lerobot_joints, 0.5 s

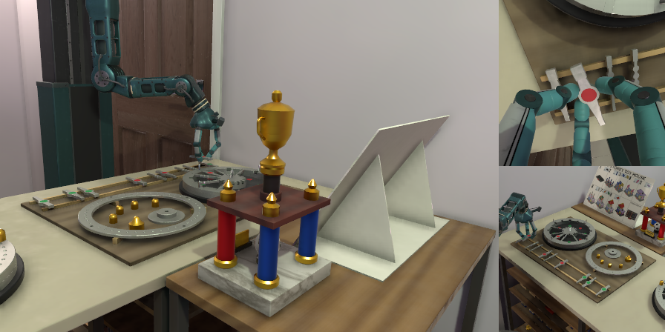R joints -27 -6 102 8 -57 158, 381 149 58, 7 -9 -99, -71 -71 2, 18, tips 0 -12 152, 23 13 154, -11 6 152. Torso joints 786. Base. Camera 1260 -828 353, -56 79 -24, 81 59 5
{"j1.pos": -27.0, "j2.pos": -5.8, "j3.pos": 101.6, "j4.pos": 7.8, "j5.pos": -56.9, "j6.pos": 157.5, "grip.pos": 12, "thumb_x.pos": 0.0, "thumb_y.pos": -12.3, "thumb_z.pos": 152.2, "index_x.pos": 23.0, "index_y.pos": 13.3, "index_z.pos": 154.4, "middle_x.pos": -11.2, "middle_y.pos": 6.5, "middle_z.pos": 152.1, "t1.pos": 786.2, "forward.pos": 0.0, "left.pos": 0.0, "turn_left.pos": 0.0}

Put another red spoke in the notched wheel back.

{"j1.pos": -31.4, "j2.pos": -2.9, "j3.pos": 104.1, "j4.pos": 2.9, "j5.pos": -74.2, "j6.pos": 115.1, "grip.pos": 2, "thumb_x.pos": 0.0, "thumb_y.pos": -10.0, "thumb_z.pos": 151.3, "index_x.pos": 15.7, "index_y.pos": 9.3, "index_z.pos": 152.0, "middle_x.pos": -5.6, "middle_y.pos": 3.7, "middle_z.pos": 149.3, "t1.pos": 786.2, "forward.pos": 0.0, "left.pos": 0.0, "turn_left.pos": 0.0}
